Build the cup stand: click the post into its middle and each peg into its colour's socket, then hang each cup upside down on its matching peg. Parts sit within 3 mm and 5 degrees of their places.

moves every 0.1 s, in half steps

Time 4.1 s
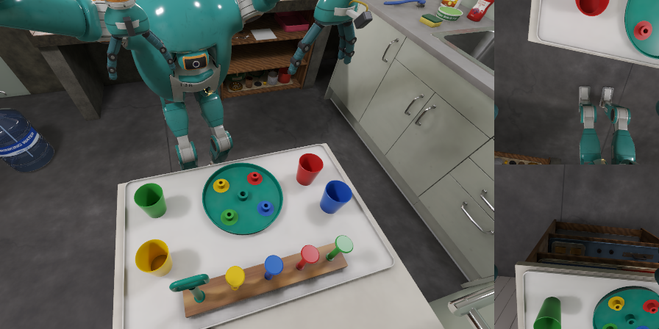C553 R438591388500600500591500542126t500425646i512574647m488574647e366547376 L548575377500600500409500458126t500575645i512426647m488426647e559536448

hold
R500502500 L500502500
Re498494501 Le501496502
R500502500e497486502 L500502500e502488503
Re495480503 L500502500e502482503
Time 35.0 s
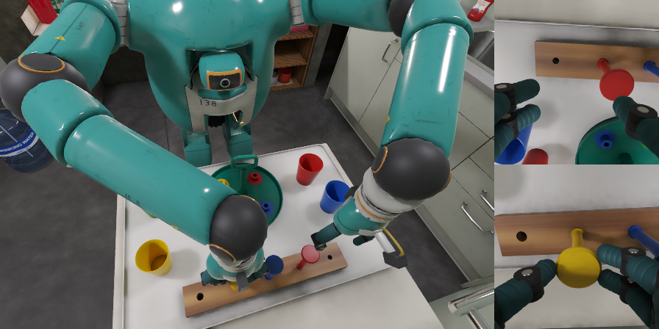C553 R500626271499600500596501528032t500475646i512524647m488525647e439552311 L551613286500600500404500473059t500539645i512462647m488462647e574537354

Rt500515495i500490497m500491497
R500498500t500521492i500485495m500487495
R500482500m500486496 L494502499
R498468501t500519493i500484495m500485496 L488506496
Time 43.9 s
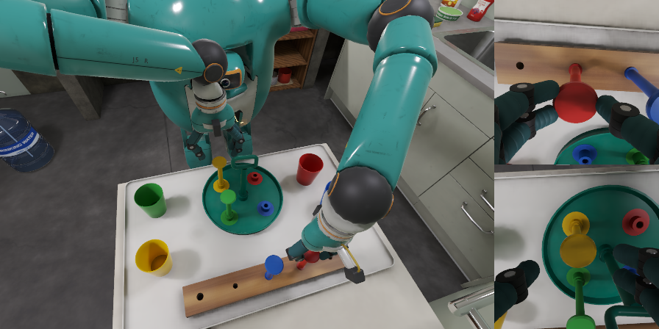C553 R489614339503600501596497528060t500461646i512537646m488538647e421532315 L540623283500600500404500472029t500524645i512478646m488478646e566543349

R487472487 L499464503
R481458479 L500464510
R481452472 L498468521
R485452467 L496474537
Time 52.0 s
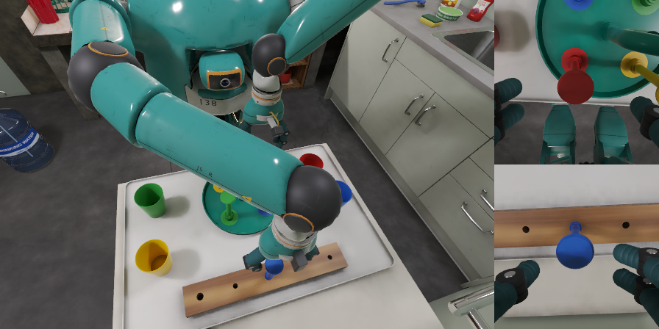C553 R520618276500600499596500528060t500461646i512537646m488538647e458550317 L514615348498600500404498472088t500553645i512448647m488448647e572512367

R498514501
R497522499t500505500i500495500m500495500
R497528499t500505500i500495500m500495500
R498530501502500499500t500505500i500495500m500495500
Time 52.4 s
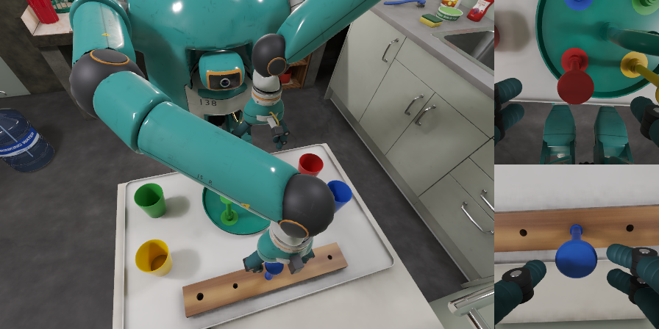C553 R520623277500600500596500528048t500467646i512531647m488532647e457553316 L514615348498600500404498472088t500553645i512448647m488448647e572512367

R498524501t500505500i500495500m500494500
R500512500t500505500i500495500m500494500
R500506500t500505500i500495500m500494500
Rt500505500i500495500m500494500
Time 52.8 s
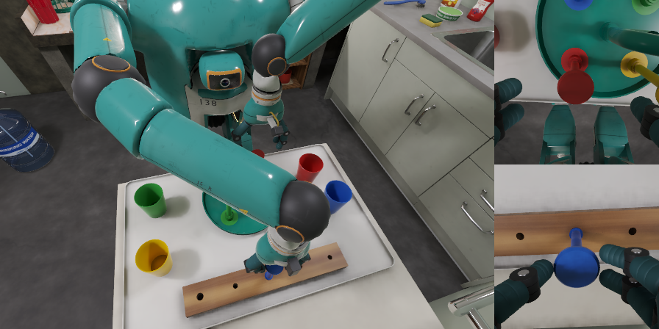C553 R519626277500600500596500528036t500473646i512526647m488526647e457555316 L514615348498600500404498472088t500553645i512448647m488448647e572512367

Rt500505500i500495500m500494500
Rt500502500i500495500m500494500
Ri500499499m500498499
Rt500509497i500495498m500494498
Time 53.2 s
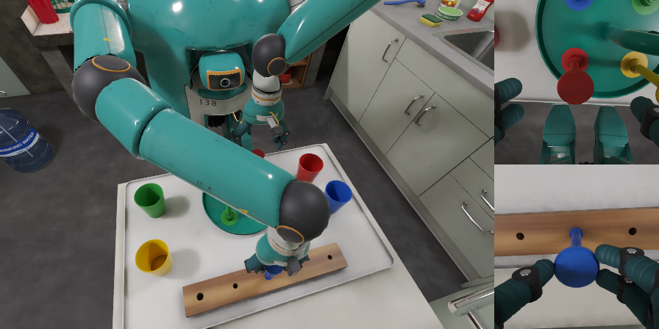C553 R519626277500600500596500528032t500473646i512523647m488523647e457555316 L514615348498600500404498472088t500553645i512448647m488448647e572512367

Rt500517494i500490496m500489496
Rt500522492i500485496m500485495
R500492500t500520493m500484495 L509502499
R500476500i500485496 L523504499
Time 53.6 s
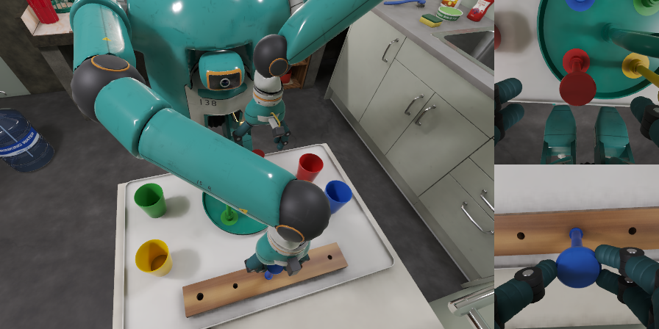C553 R519624277500600500596500528029t500476645i512522646m488523647e457554316 L516616347498600500404498473088t500553645i512448647m488448647e573512367

R499466503i500485495 L543506495
R500466507 L563508493
R501474519 L575510490
R501486533 L579512487
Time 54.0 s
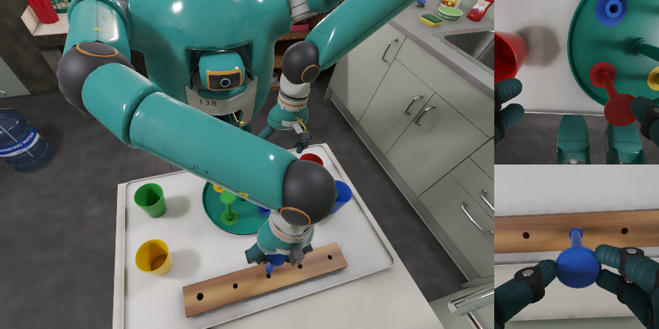C553 R519618280500600500596500528029t500476645i512522646m488523647e455550316 L530617346498600500404498473088t500553645i512448647m488448647e584515373

R501496550 L566512486e538512527
R502498569e475474495 L545510488e521506517
R502500577501500502500e482472498 L533506487501500497500e516508509
R500502568 L531508486e515508507
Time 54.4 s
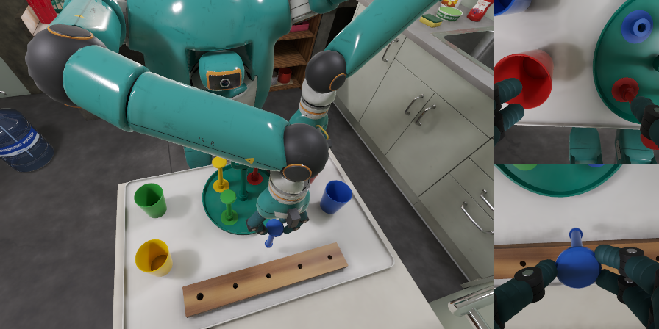C553 R520617294500600500596500528029t500476645i512522646m488523647e450545315 L540620343499600500404499473088t500553645i512448647m488448647e591517378

R502502552 L540512477
R502498535 L554514465
R500502539 L568520461
R501502555 L574522456
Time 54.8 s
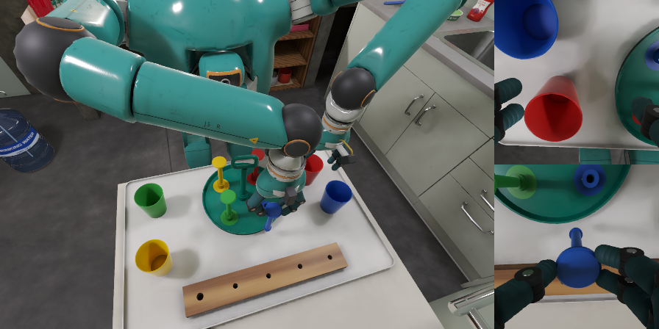C553 R520618304500600500596500528029t500476645i512522646m488523647e449543315 L553623335499600500404499473088t500553645i512448647m488448647e596522380

R503500568 L573520457
R503500578501500502500 L568518461499500498500
R503500571e507482507 L555516467
R502500549 L539510478
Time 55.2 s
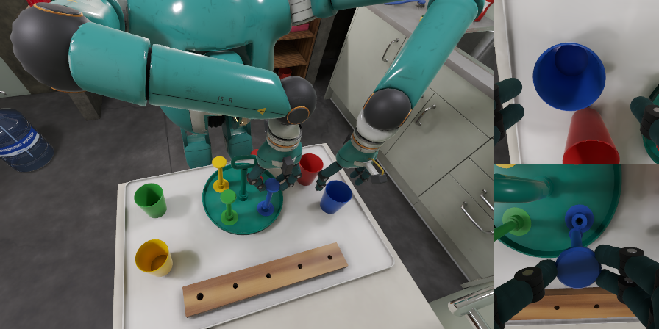C553 R521617319500600500596500528029t500476645i512522646m488523647e449540316 L567627328499600500404499473088t500553645i512448647m488448647e600528381

R501500526 L521506488
R500502510 L507504495
hold
hold
hold
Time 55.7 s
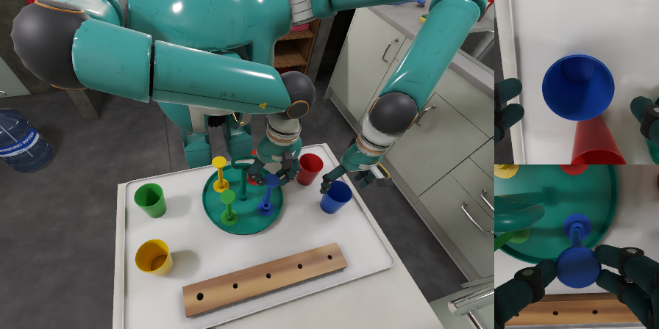C553 R521617322500600500596500528029t500476645i512522646m488523647e450539316 L568628327499600500404499473088t500553645i512448647m488448647e601529381

R499504498501500497500
R499508498501500494500
R498512497
R499514498499500498500
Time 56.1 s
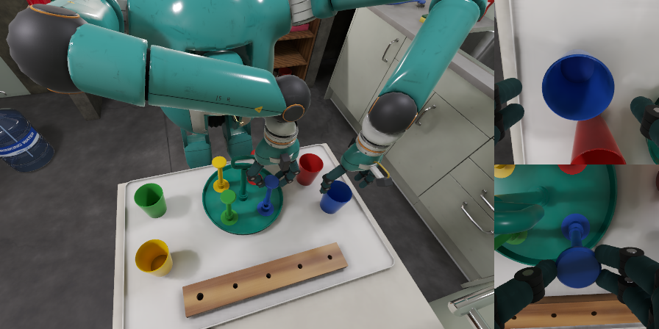C553 R521619321502600501596498528029t500476645i512522646m488523647e448540315 L568628327500600500404500473088t500553645i512448647m488448647e601529381

R500514500
R501516502
R500518500
R499518498
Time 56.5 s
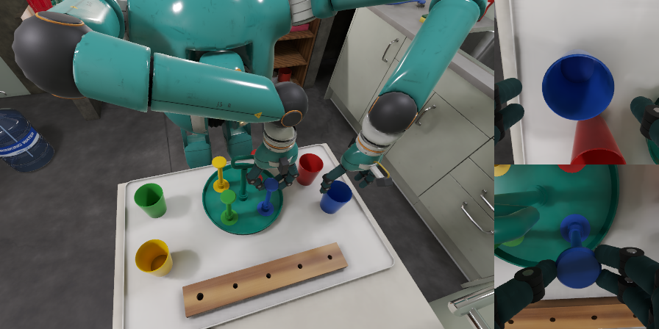C553 R521622322503600500596498528029t500476645i512522646m488523647e449542315 L568627327500600500404500473088t500553645i512448647m488448647e601529381

R499516498
R500508500
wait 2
R500504500t500510497i500493498m500492498
R500502500t500499500i500499500m500499500
Rt500498500i500501500m500501500 L502498499
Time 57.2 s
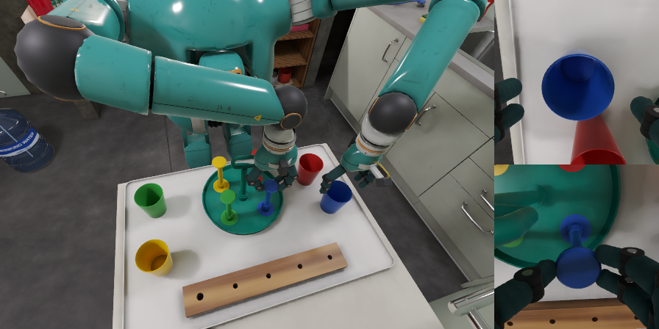C553 R521623321503600500596498528030t500475645i512523646m488523647e449542315 L568628327500600500404500473088t500553645i512448647m488448647e601529381

R500500500t500498500i500503500m500503500
R500490500t500499500
R503480501t500499500
R503484501
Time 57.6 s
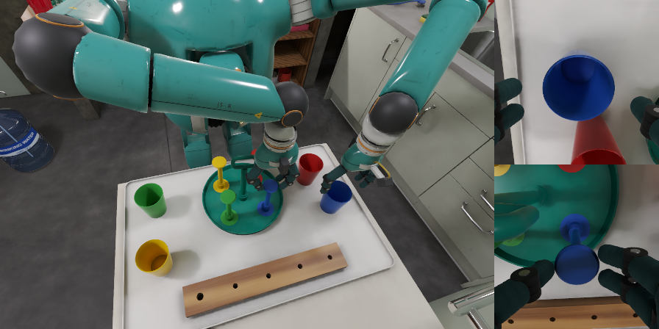C553 R521621322503600500596498528035t500473645i512525646m488526647e449541315 L568627327500600500404500473088t500553645i512448647m488448647e601529381

Ri500501500m500501500
R499500498
hold
hold
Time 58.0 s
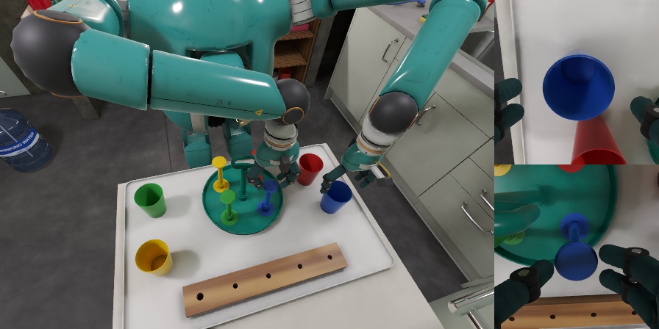C553 R521620321502600500596498528037t500473645i512526646m488526647e449541315 L568627327500600500404500473088t500553645i512448647m488448647e601529381

hold
Rt500505500i500495500m500494500
hold
hold
Rt500505500i500495500m500495500
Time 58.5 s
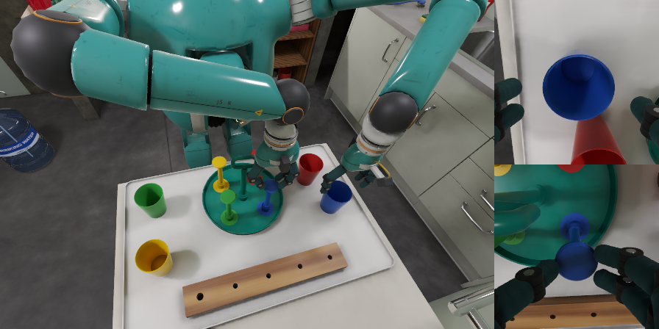C553 R521620321502600500596498528027t500477645i512522646m488521647e449541315 L568627327500600500404500473088t500553645i512448647m488448647e601529381

R501502502t500502500i500499500m500498500
R501504502t500508498i500494499m500493498
R498510501t500502499i500498499m500497499
R497516499t500505498i500497499m500495498
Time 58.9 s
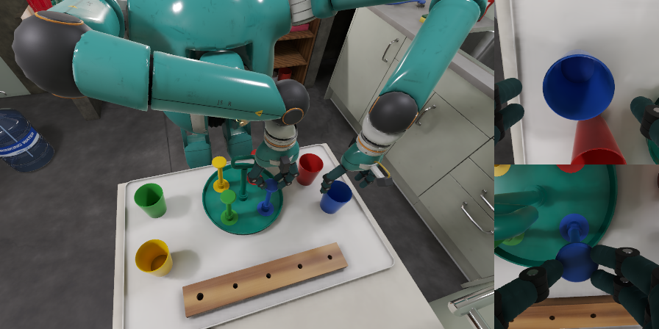C553 R521621322503600500596497528022t500480645i512519646m488519647e449541315 L568627327500600500404500473088t500553645i512448647m488448647e601529381

R494522499i500496499
R494526499t500504499i500497499
R494530499t500503500i500496499m500495499e501510497
R496528501e502508499
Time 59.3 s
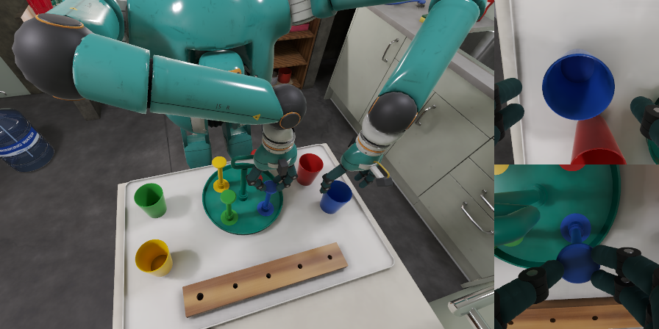C553 R521623321503600500596497528021t500481644i512520646m488519646e448542315 L568628327500600500404500473088t500553645i512448647m488448647e601529381

R496528501
hold
L501500497
hold
R497526502i500497500m500496499 L501500497t500494500i500504500m500504500
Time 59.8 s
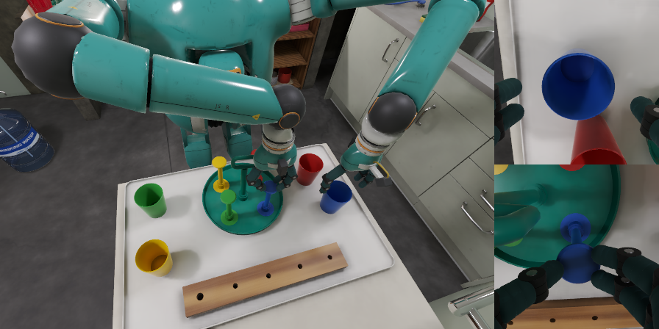C553 R521623321503600500596497528022t500481644i512520646m488519646e448542315 L568628327500600500404500473088t500553645i512448647m488448647e601529381

R498514501t500501500i500499500m500499500 L501510497t500493500m500505500
R500504500501502502500t500499500i500501500m500501500 L499522496t500494500i500504500
R500502500t500498500i500502500m500502500 L501534494t500498500i500505500m500505500e493512483
R500500500t500496500i500504500m500503500 L501542497i500505500m500505500e491514480
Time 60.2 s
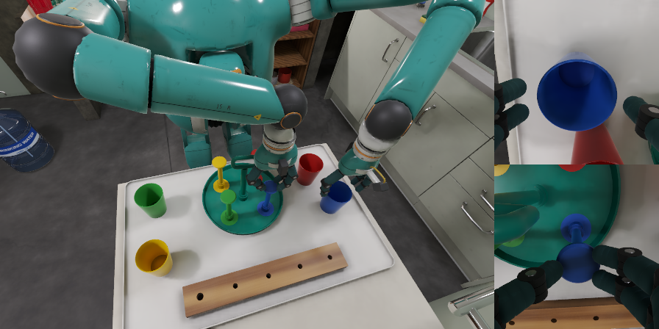C553 R521623321502600500596498527023t500480643i512521646m488520646e449542315 L568633326500600500404500473078t500547645i512452647m488453647e600531379

R500486500t500495500i500505500m500505500 L500538500t500499500i500505500m500505500
R500472500t500484501i500514500m500516500 L500526500t500498500i500505500m500505500
R500466500500498500500t500478502i500521501m500522501 L500514500t500497500i500505500m500505500
R499472503t500480502i500519501m500520501 Lt500497500i500505500m500505500
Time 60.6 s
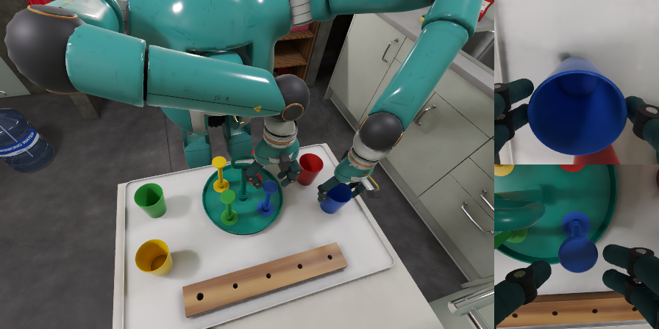C553 R521618321502600500596498528049t500466645i512533646m488533647e448540315 L568639326500600500404500473070t500546646i512458647m488459647e599533376

R501484502m500512500 Lt500497500i500505500m500505500
R500496500 Lt500495500i500505500m500505500
Lt500495500i500505500m500505500
Lt500495500i500505500m500505500
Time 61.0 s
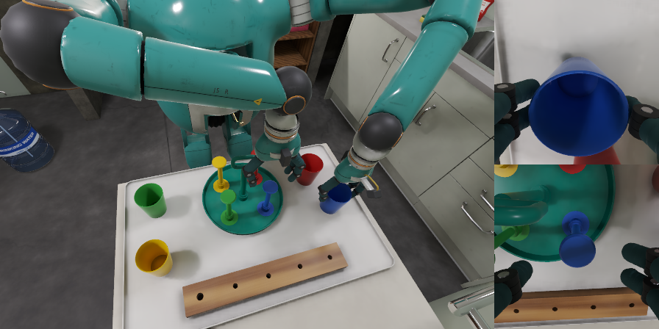C553 R521615321503600500596498528073t500455646i512545647m488545647e448538315 L568639326500600500404500473061t500542646i512464647m488464647e599533376

Lt500499500i500501500m500501500
Lt500496500i500503500m500503500
Lt500492499i500505499m500505499
Lt500489499i500508499m500508499
hold
R500502500 Lt500489499i500509499m500509499
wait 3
R497496499503500493500t500499500 L500484500
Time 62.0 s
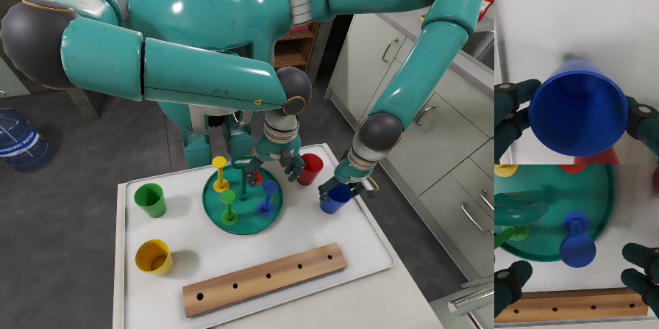C553 R521615321503600500596497528073t500454646i512545647m488545647e448539315 L568638326500600500404500473058t500540646i512465647m488465647e599533376

R492490498505500487500 L498464501
R486484497505500479500e443496491 L493444500498500508500
R482478498508500473500e427498489 L486436500495500521500
R482474498510500469500e416506490 L480444502493500529500
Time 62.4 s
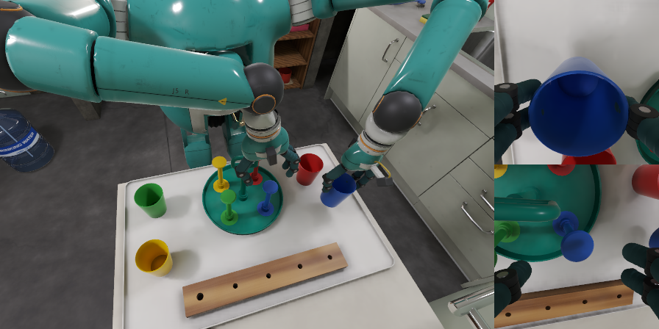C553 R518611321521598505594479527074t500454646i512545647m488545647e436538313 L566626326489599497404489473058t500540646i512465647m488465647e602529383

R481476496511500466500 L476458504493500532500
R481474494511500466500 L477460501491500533500
R481476496511500466500 L475464503491500536500
R479474498511500466500 L474466501491500536500
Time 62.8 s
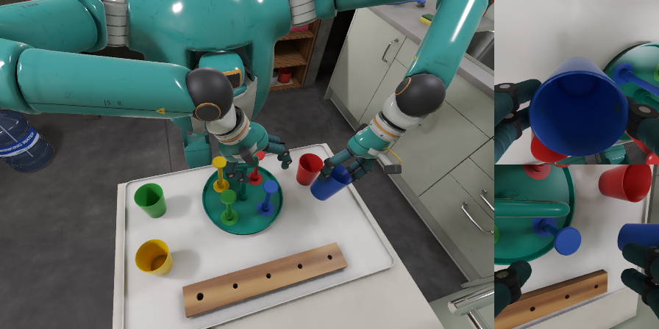C553 R514605320545588512585453524074t500454646i512545647m488545647e417543312 L560617326464593490411463474058t500540646i512465647m488465647e609532393

R481474496511500466500 L475466503491500533500
R482476495509498467500 L477464501491500533500
R483478497508498470500 L476464500492500535500
R486482497507500475500e451520514 L477468501491500533500
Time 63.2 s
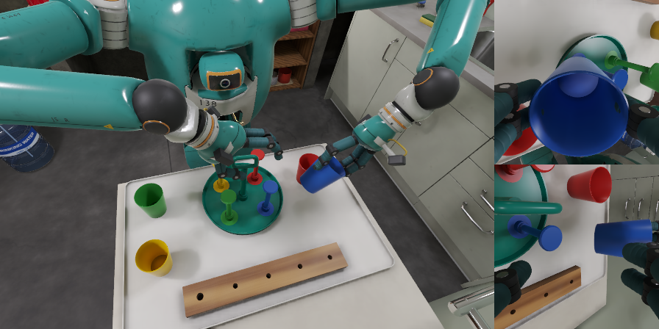C553 R510600319564574518571433521074t500454646i512545647m488545647e400550315 L553609326442580484423440478058t500540646i512465647m488465647e613536401

R491486497506500481500 L480472502490500528500
R493490500505500487500 L486478500493500522500
R492490498505500487500 L490486500497500517500
R489486498506500481500 L488486501496500515500
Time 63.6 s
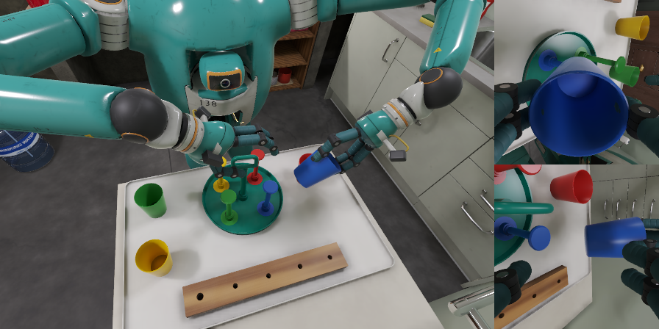C553 R509597319573565521563424518074t500454646i512545647m488545647e394553317 L550604326431569480434428481058t500540646i512465647m488465647e615539404

R485482496508500473500 L486482500495500518500
R483478497509500467500 L480476502494500523500
R481476496511500466500 L477470501492500530500
R481474496511500466500 L474468501491500533500e506516508
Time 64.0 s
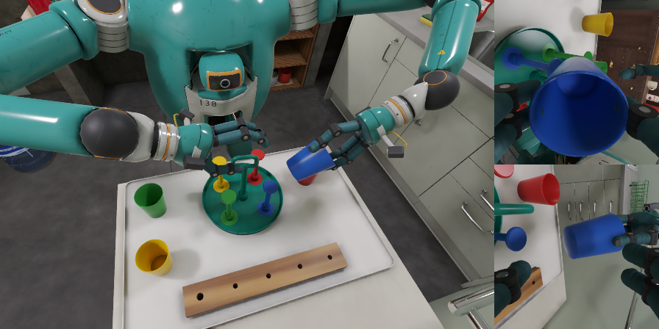C553 R505591318586544525543410512074t500454646i512545647m488545647e384563322 L545598326419553476449415485058t500540646i512465647m488465647e617543407

R483476497511500466500 L474468501491500536500
R483476497511500466500 L472466502491500536500
R485476496509498464500 L474466501489500534500
R489476498508498465500 L474466501489500534500
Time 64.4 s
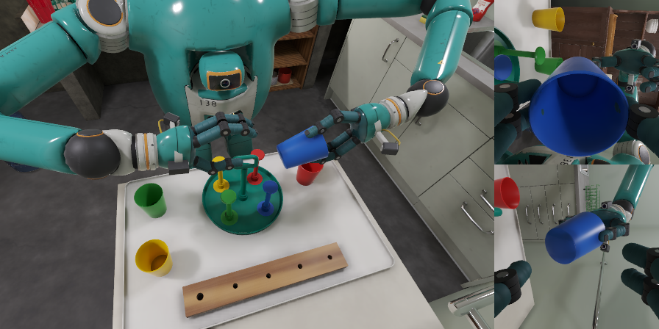C553 R502585318594519527518402505074t500454646i512545647m488545647e378577327 L539590327408528473473404492058t500540646i512465647m488465647e618547408

R493478500509500467500e501586526 L471468500492500535500
R504482502508500473500e515584521 L474468501491500533500
R518486505506500481500e527570511 L477472501492500530500
R528492510503500491500e530546498 L483478500493500522500
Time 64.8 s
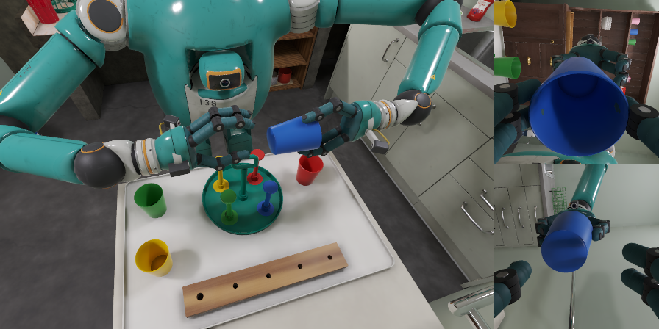C553 R503581319596501528501400500074t500454646i512545647m488545647e380594331 L533583327404505472496400499058t500540646i512465647m488465647e619554407

R530500508 L490486500496500515500
R519498506 L496492501
hold
hold
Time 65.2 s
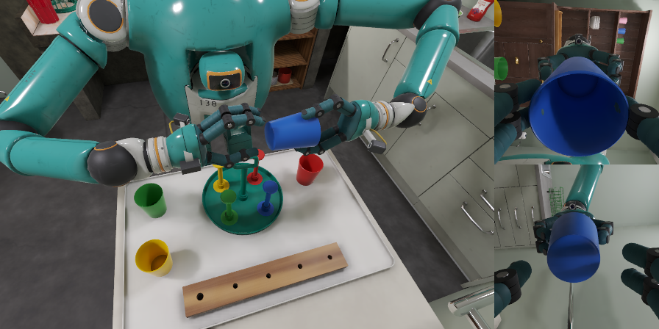C553 R507581320596500528500400500074t500454646i512545647m488545647e384597330 L532581327404500472500400500058t500540646i512465647m488465647e619556407

hold
R512502499t500504500i500496500m500496500
R524504500i500495500m500495500
R538504506t500505500m500495500
